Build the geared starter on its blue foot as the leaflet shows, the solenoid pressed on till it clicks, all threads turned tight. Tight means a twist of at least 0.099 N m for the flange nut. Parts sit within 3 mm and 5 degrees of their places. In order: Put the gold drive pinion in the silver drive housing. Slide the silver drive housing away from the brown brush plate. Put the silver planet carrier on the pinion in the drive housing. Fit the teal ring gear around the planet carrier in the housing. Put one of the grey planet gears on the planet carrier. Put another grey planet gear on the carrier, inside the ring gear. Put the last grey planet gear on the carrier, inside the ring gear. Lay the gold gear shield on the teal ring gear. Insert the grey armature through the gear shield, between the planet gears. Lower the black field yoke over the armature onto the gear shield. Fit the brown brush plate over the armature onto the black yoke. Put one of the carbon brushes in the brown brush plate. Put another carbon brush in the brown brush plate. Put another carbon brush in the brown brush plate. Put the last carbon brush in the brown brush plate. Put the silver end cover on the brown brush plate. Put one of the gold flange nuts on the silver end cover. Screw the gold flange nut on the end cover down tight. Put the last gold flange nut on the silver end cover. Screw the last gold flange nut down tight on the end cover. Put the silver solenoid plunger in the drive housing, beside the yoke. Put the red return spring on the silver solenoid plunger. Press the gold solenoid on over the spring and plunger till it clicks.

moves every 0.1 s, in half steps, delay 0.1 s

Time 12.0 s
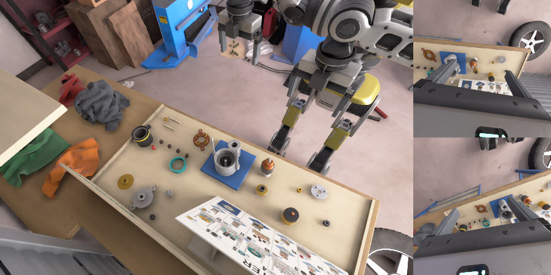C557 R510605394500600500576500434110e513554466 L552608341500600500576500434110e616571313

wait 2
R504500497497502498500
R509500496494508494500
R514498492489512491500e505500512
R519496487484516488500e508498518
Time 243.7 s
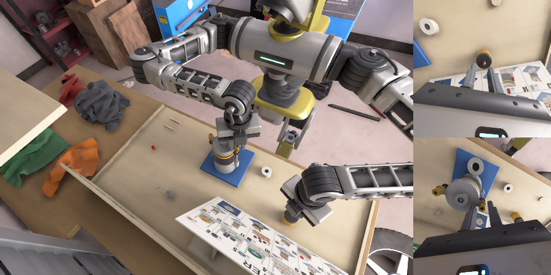C557 R503639330500600500600500507025e444588371 L540659286500600500553500416025e613603291

hold
R500500500
R500500500500522500500
R500500500500564500500
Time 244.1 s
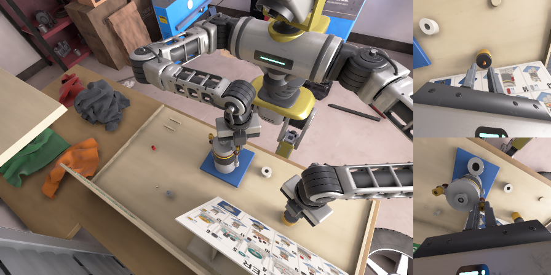C557 R503639330500600500600500501012e444588371 L540659286500600500553500416025e613603291

R500500500500570500500
R500500500500538500500
hold
hold
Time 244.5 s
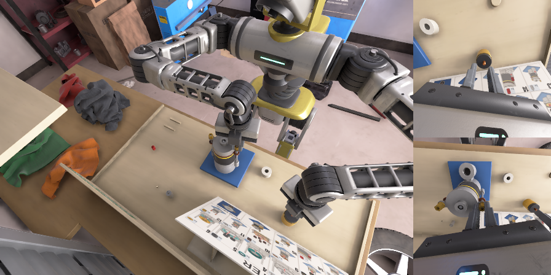C557 R503639330500600500595500470012e444587371 L540659286500600500553500416025e613603291

R500500500500502500510
hold
hold
hold
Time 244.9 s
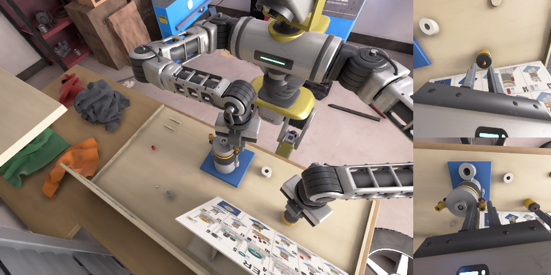C557 R503639330500600500595500469022e444587371 L540659286500600500553500416025e613603291

R500498500
R500486500
R498474499
R487466495
R467466489
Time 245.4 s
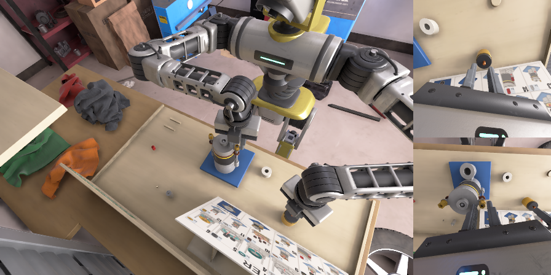C557 R503635329500600500595500469022e444586371 L540659286500600500553500416025e613603291

R439478477
R415498471500500500505e472504530
R406520468e469516531
R408536467500500500510e474520527
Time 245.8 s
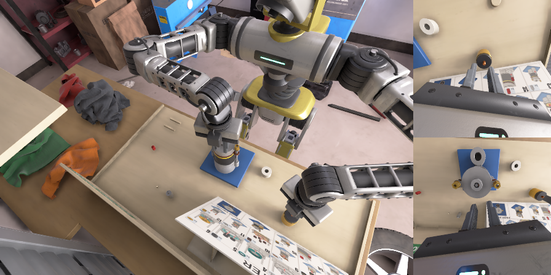C557 R486633323500600500595500469022e439586377 L540659286500600500553500415025e613603291

R412548469e479526521
R414554470500500500514
R417558472
R420560471
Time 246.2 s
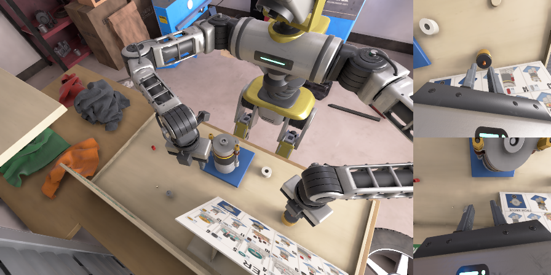C557 R467644317501600501595500469036e435593381 L540659286500600500553500416025e613603291

R422564472
R425566474
R430562474
R438554476
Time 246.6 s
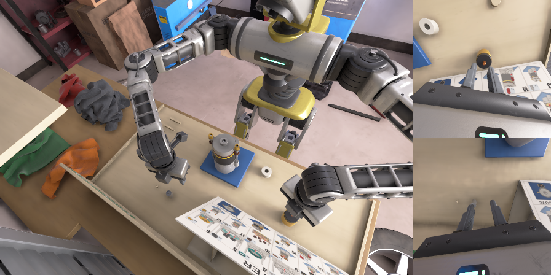C557 R452657312501600501595500469036e434599381 L540659286500600500553500416025e613603291

R453540481
R468524487
R485510494
R497502498
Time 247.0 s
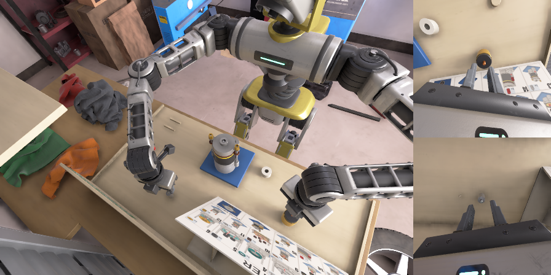C557 R442665308500600501595500469036e436604379 L540659286500600500553500416025e613603291

R500500500
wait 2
R500516500e501498498
R498534499e503510499
R498542499e504520497
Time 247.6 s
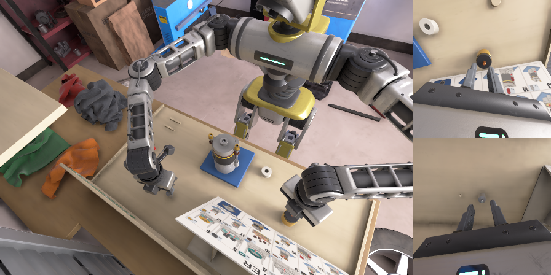C557 R442667308500600500595500469036e436605379 L540659286500600500553500416025e613603291

R500544500e504520497
R499536502
R500526500
hold
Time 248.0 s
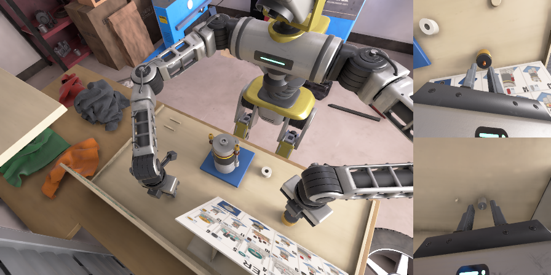C557 R442675308500600500595500469036e436608379 L540659286500600500553500416025e613603291

R500504500
hold
R500500500500500500489
hold
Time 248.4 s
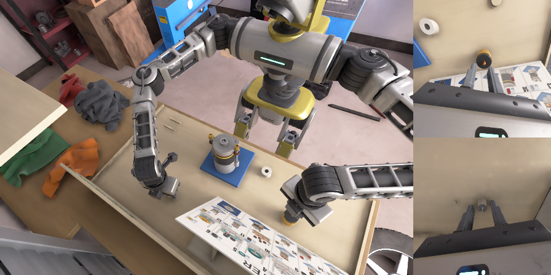C557 R442677308500600500595500469036e437609379 L540659286500600500553500415025e613603291

hold
hold
R500500500500500500483
hold
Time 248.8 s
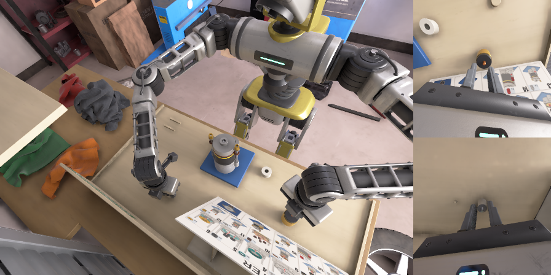C557 R442677308500600500595500469019e437609379 L540659286500600500553500416025e613603291

hold
hold
R501486503
R502462505
R506438517
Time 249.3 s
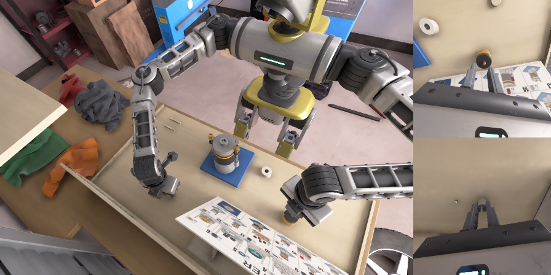C557 R442673309500600500595500469019e436607380 L540659286500600500553500416025e613603291

R518426538
R528424557
R534430570500500500500e469460556
R542438576
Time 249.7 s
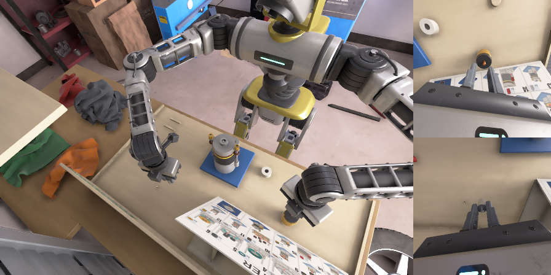C557 R448657320500600500595500469019e429599390 L540659286500600500553500415025e613603291

R547446579
R554454579
R559460579
R567468577
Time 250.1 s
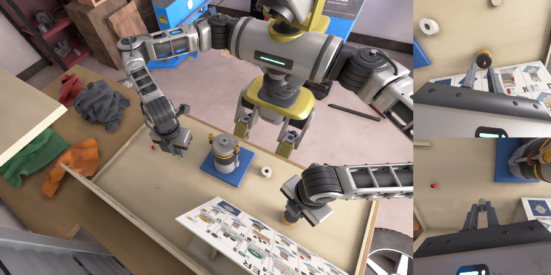C557 R457648335499600499595500469019e426595398 L540659286500600500553500416025e613603291

R574474573501502498500e495482520
R579482567501504498500e502480505
R589492559e505486487
R595506544503502499500e514492459
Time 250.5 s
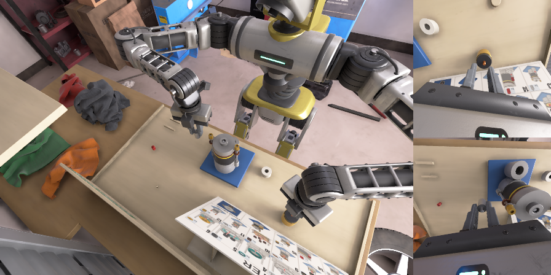C557 R476643352499600499595500467019e425591402 L540659286500600500553500416025e613603291

R599516528501504498500e524494438
R595528507
R582534484501502498500
R563534473
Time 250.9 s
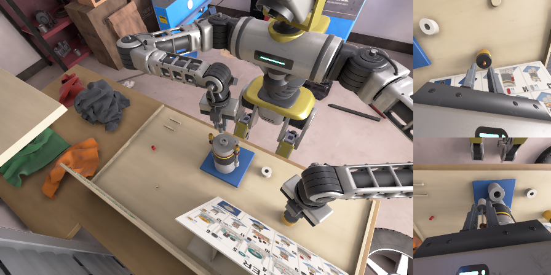C557 R494647354500600500594500466019e429590391 L540659286500600500553500416025e613603291

R541526472
R520516481
R507506492
hold
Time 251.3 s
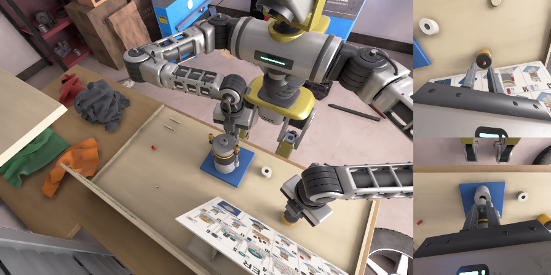C557 R502652349500600500594500465019e436593379 L540659286500600500553500415025e613603291

hold
R498514499
R497528498
R498528499500502500500
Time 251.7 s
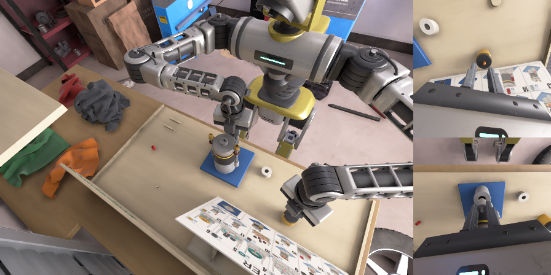C557 R501655349500600500594500465019e436595379 L540659286500600500553500415025e613603291

R498520499
R500510500
hold
hold
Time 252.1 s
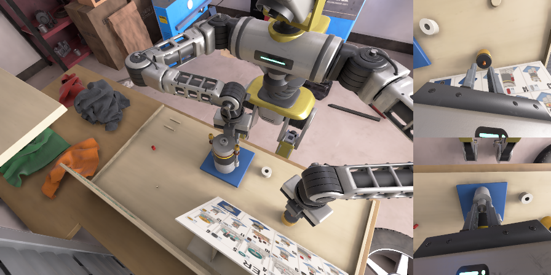C557 R501658349500600500593500465019e436597379 L540659286500600500553500416025e613603291

R500510500
R500518500
R500520500
R498514499
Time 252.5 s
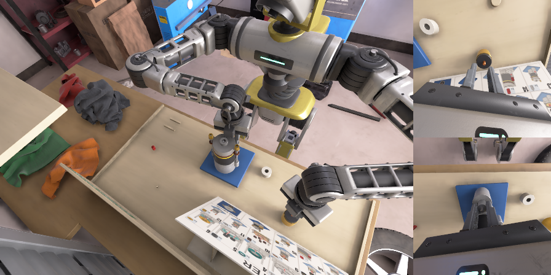C557 R501661349500600500593500465019e436598379 L540659286500600500553500416025e613603291

R498508499
R498502499500500500510
hold
hold
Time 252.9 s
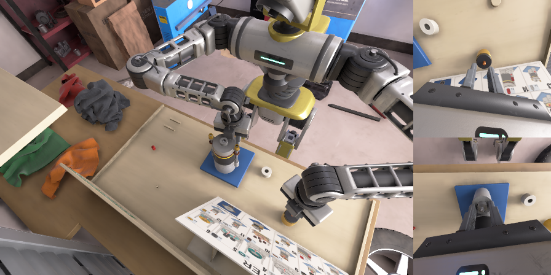C557 R501662349500600500593500465029e436599379 L540659286500600500553500416025e613603291

hold
R502496501
R502478501
R496458503
R475452509
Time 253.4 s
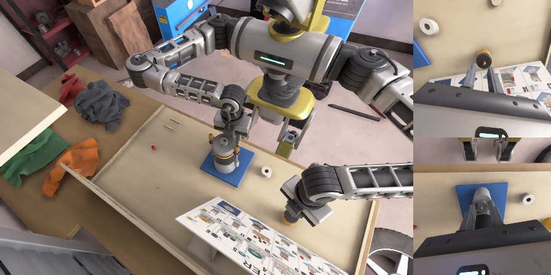C557 R501657349500600500594500465029e436597380 L540659286500600500553500416025e613603291

R451456518
R426476525e456482578
R410498525500502500500
R404512524
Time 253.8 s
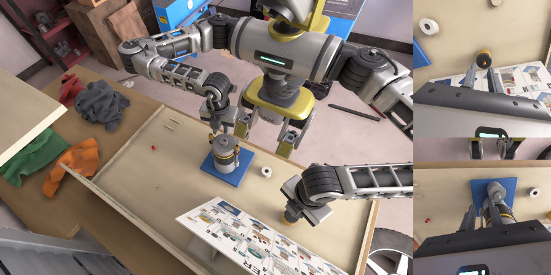C557 R489651353500600500593500464029e429593390 L540659286500600500553500415025e613603291

R402518519
R403520514
R404524512501502503500
R403526510
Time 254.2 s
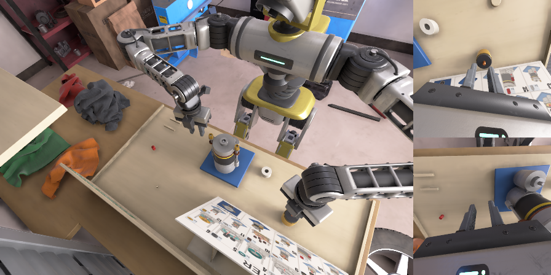C557 R465656357500600500593500463029e422597415 L540659286500600500553500416025e613603291

R403526505
R404528503500502500500
R405530502
R404530499e500504525
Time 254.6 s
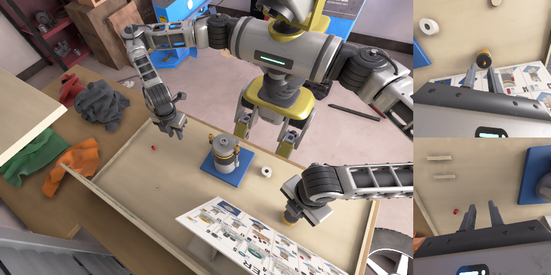C557 R443662358500600500593500462029e421600427 L540659286500600500553500416025e613603291

R407532498e501502519
R413530499499502502500
R424528501
R444522501
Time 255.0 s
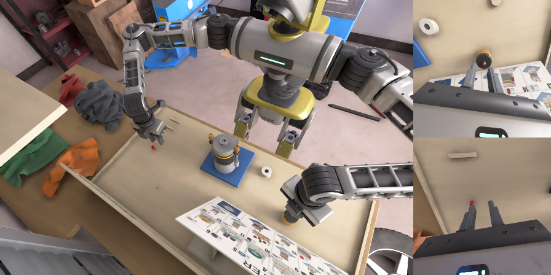C557 R424669358500600500592500461029e421602429 L540659286500600500553500416025e613603291

R465514501
R484508500
R494502499
hold
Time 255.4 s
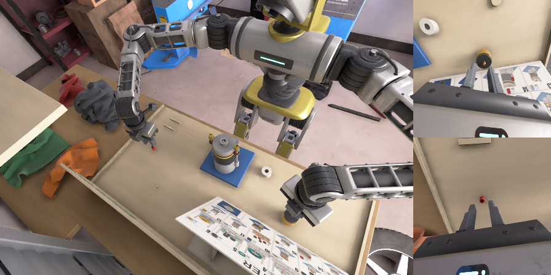C557 R419671359500600500592500461029e421602429 L540659286500600500553500416025e613603291

hold
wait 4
R503500499
hold
R500500500
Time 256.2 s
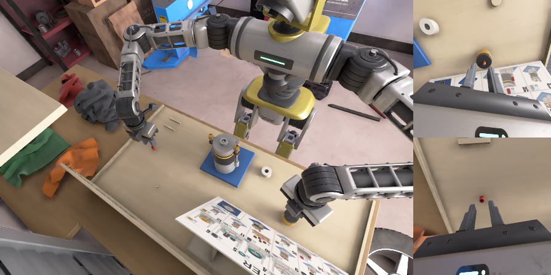C557 R420671358500600500592500461029e421602429 L540659286500600500553500415025e613603291

hold
R500504500
R501522503
R501542503
R499544502
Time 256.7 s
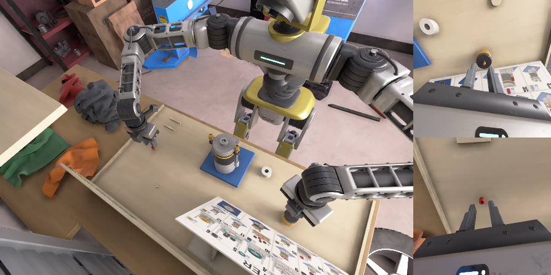C557 R420675359500600500592500461029e421604429 L540659286500600500553500415025e613603291

R500534500
R500518500
R500506500
hold
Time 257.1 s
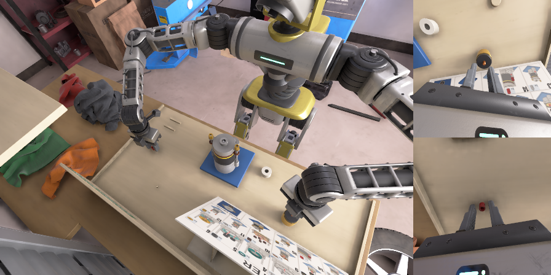C557 R420680359500600500592500461029e422605428 L540659286500600500553500416025e613603291

R500500500500500500490
hold
hold
hold
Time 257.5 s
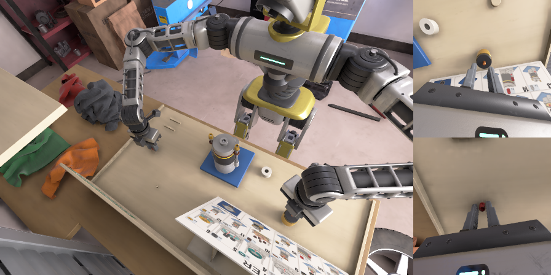C557 R420680359500600500592500461019e422606428 L540659286500600500553500416025e613603291

R500500500500500500481
hold
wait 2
R503496499
R511478497500498500500
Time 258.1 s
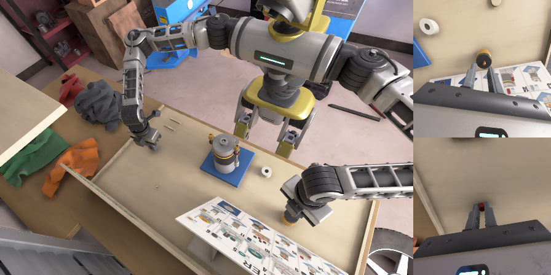C557 R420680359500600500592500461012e422605428 L540659286500600500553500416025e613603291

R522458494500496500500
R550448493500494500500e498476499
R578446491501492498500
R592448492501490498500
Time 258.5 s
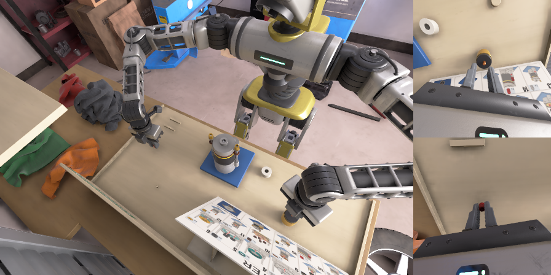C557 R428671357500600500594500465012e421601428 L540659286500600500553500416025e613603291

R597454495500488500500
R599460498500488500500
R601462499501488498500
R601464499501490498500
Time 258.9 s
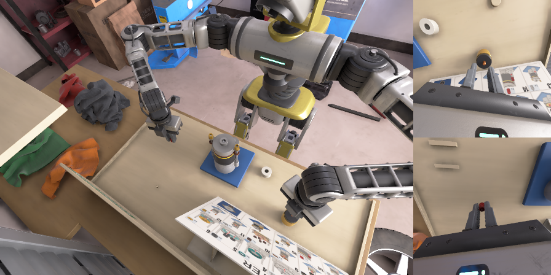C557 R447662356499600500596500472012e421600424 L540659286500600500553500416025e613603291

R602466498501490498500
R602470498500488500500e509480431
R606474495500488500500e516476418
R606478491501490498500
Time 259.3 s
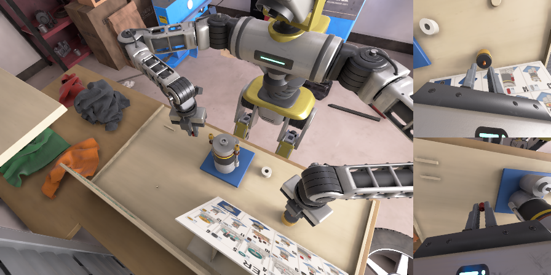C557 R472654356499600500598501481012e423595406 L540659286500600500553500415025e613603291

R604480487501490498500
R596486480500490500500
R585492475498492499500
R562498475499496497500
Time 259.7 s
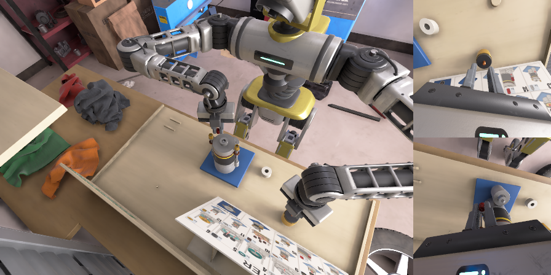C557 R494650353499600500599501489012e432592385 L540659286500600500553500416025e613603291

R540500481501498498500
R520500488
hold
hold
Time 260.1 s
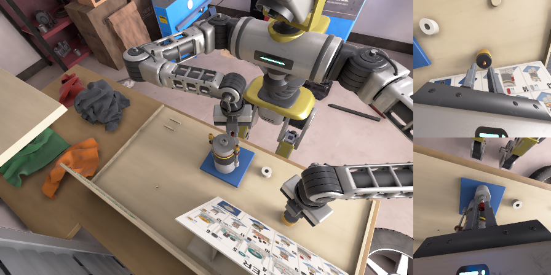C557 R502650349500600501599500490012e436592379 L540659286500600500553500415025e613603291

hold
hold
R500514500
R499526502
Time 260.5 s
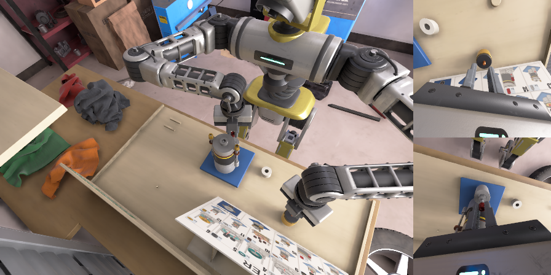C557 R501650349500600500599500490012e436593379 L540659286500600500553500415025e613603291

R499526502
R500520500
hold
R500504500
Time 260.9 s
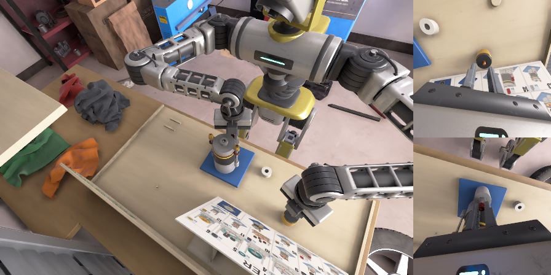C557 R501655349500600500599500490012e436596379 L540659286500600500553500416025e613603291

hold
hold
hold
R500506500 L505522496
R500512500e497498501 L508542493
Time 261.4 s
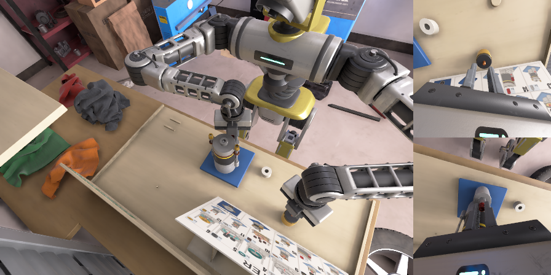C557 R501656349500600500599500490012e436596379 L540659286500600500553500415025e613604291

R500510500 L506544494
L501534498
L500520500
hold
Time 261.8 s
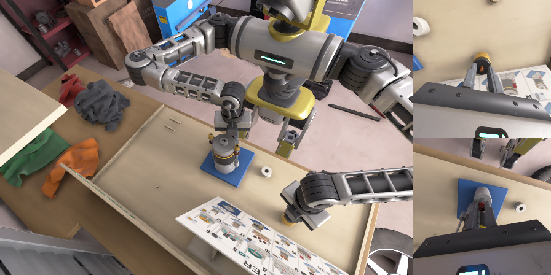C557 R501657349500600500599500490012e436596379 L542667285500600500553500415025e613606291

L500500500
R500502500500500500510 L499500502500502500488
R500502500500500500509
L499500502500500500500
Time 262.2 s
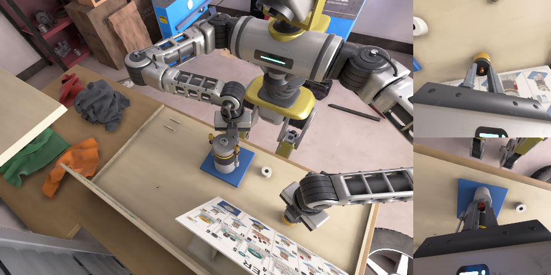C557 R501657349500600500599500490022e436596379 L542668285500600500553500415017e613606291

hold
hold
L500500500500500500487
hold
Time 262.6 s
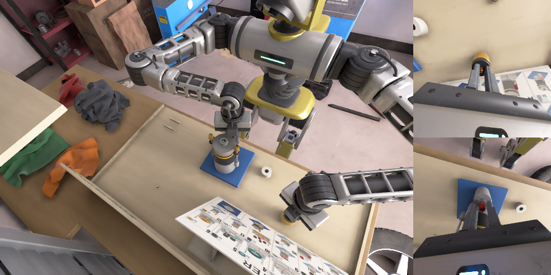C557 R501658349500600500599500490021e436596379 L541668286500600500553500415007e613606291

hold
L501500498
R500496500
R500476500
R495456502
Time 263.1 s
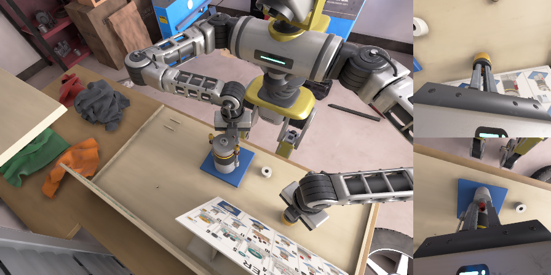C557 R501657349500600500599500490021e436596379 L541668285500600500553500415007e613606291

R471448511500498500500
R444450519500498500506 L500496500
R420464517500498500500 L498478503
R406478509500496500506 L490454513
